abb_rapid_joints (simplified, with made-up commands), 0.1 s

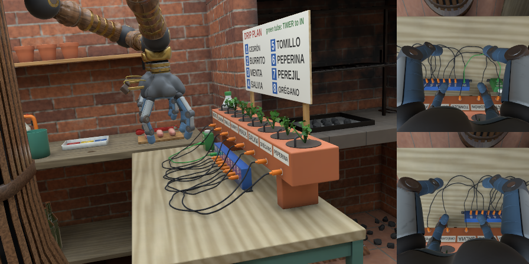R joints 55 88 -119 131 68 -70 35, 477 -213 226, 1 0 -100, 70 71 1, 125, tips 0 -73 179, 73 0 179, 0 72 179, -72 0 179. L joints 52 76 -112 130 64 -83 38, 474 156 226, 1 -1 -100, -71 70 -1, 129, tips 0 74 179, 74 0 179, 0 -74 178, -74 0 179. Torso joints 573. Base. Camera 402 -1271 434, 15 97 -20, 98 -17 -9
T_ROB_R: MoveAbsJ [55.1,87.6,-118.6,130.9,67.6,-70.2,35.0], v10, fine, tool0;
T_ROB_R: g_MoveTo 125.5;
T_ROB_R: Set_thumb [0.0,-72.8,178.8];
T_ROB_R: Set_index [72.7,0.0,179.2];
T_ROB_R: Set_middle [0.0,72.2,178.9];
T_ROB_R: Set_ring [-72.2,0.2,178.9];
T_ROB_L: MoveAbsJ [52.1,75.7,-111.7,130.1,64.3,-83.0,37.6], v10, fine, tool0;
T_ROB_L: g_MoveTo 129.1;
T_ROB_L: Set_thumb [0.0,74.4,178.9];
T_ROB_L: Set_index [74.3,-0.3,178.8];
T_ROB_L: Set_middle [-0.1,-74.3,178.5];
T_ROB_L: Set_ring [-74.3,0.0,179.0];
Set_torso [572.7];
Set_base [0.0,0.0,0.0];

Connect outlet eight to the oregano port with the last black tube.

T_ROB_R: MoveAbsJ [54.9,87.5,-118.3,131.0,68.3,-70.6,35.1], v50, fine, tool0;
T_ROB_R: g_MoveTo 129.3;
T_ROB_R: Set_thumb [0.0,-73.7,178.8];
T_ROB_R: Set_index [74.3,0.0,179.1];
T_ROB_R: Set_middle [0.0,73.9,178.8];
T_ROB_R: Set_ring [-74.0,0.2,178.8];
T_ROB_L: MoveAbsJ [52.2,75.8,-111.6,130.2,64.7,-83.2,37.5], v30, fine, tool0;
T_ROB_L: g_MoveTo 129.3;
T_ROB_L: Set_thumb [0.0,74.2,178.9];
T_ROB_L: Set_index [73.9,-0.3,178.8];
T_ROB_L: Set_middle [-0.1,-73.8,178.5];
T_ROB_L: Set_ring [-73.9,0.0,179.0];
